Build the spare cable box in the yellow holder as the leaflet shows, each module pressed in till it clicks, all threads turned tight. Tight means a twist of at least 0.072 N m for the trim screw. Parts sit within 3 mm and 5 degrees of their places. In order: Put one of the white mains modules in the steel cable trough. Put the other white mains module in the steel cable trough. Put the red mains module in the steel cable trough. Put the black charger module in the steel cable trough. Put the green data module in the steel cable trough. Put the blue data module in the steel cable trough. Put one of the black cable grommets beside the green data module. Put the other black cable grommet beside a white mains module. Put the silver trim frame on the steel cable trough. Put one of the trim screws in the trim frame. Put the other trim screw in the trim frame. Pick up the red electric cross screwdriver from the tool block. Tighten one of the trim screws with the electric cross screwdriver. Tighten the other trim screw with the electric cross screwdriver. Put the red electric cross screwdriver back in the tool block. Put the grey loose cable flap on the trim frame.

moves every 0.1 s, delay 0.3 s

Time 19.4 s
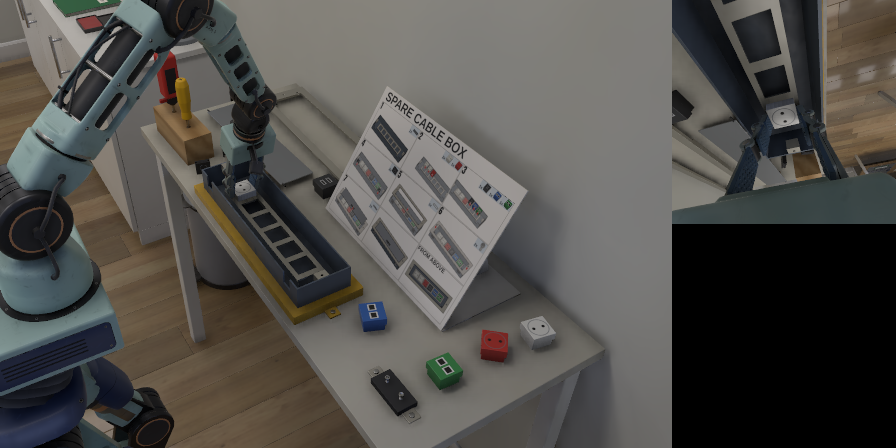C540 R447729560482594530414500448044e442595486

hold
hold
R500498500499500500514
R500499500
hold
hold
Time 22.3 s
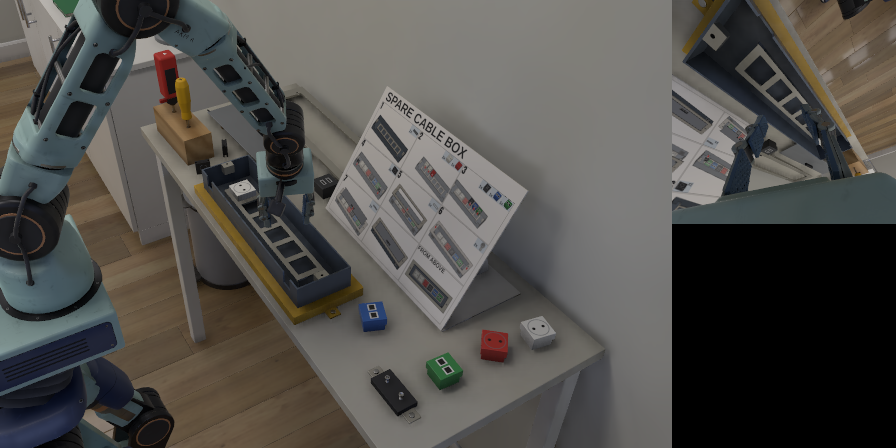C540 R476714512496592538401500490061e439579450

R528500453500515500500
R529500452501515500503
R529500452501515500500
R530500453500515499500
R530500454500515499500e503504487
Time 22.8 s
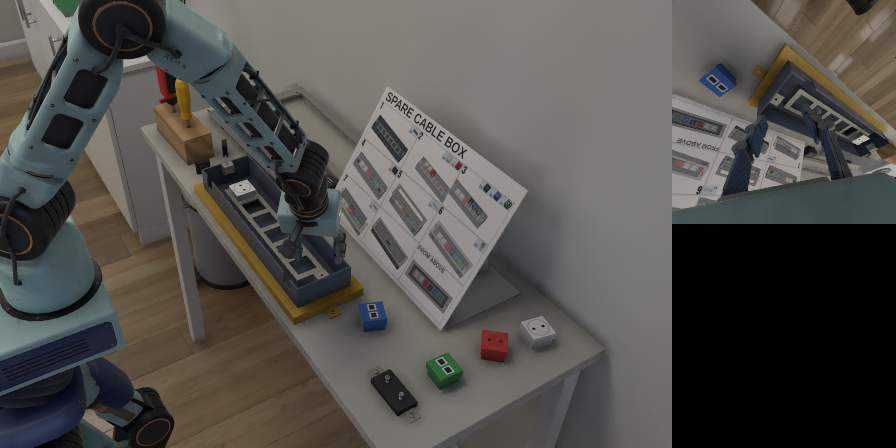C540 R492714486507592539402499518061e439579437

R532501454501515499500e506506488
R534501456501515499500e508508488
R538500458500515499500
R541500463500515499503
R545500469501515499500
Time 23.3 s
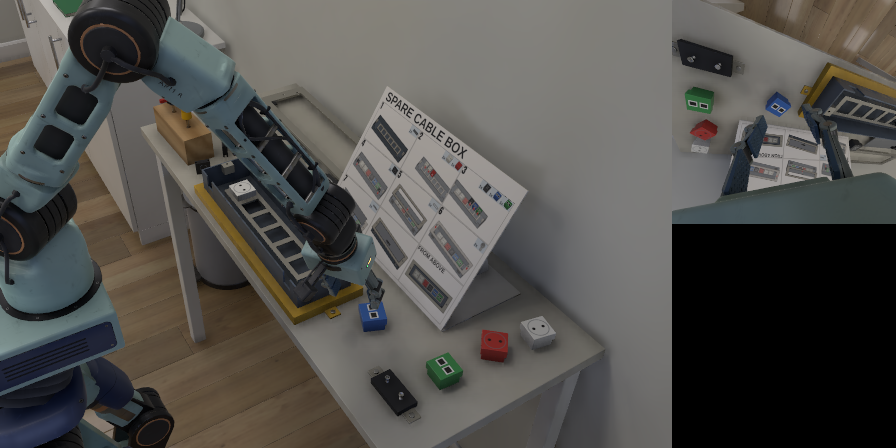C540 R508715460518591538410499544064e441582428

R550500475501515499500
R553500486500514499500
R555500496500514498500
R554500508500514498500
R553500517500514498500
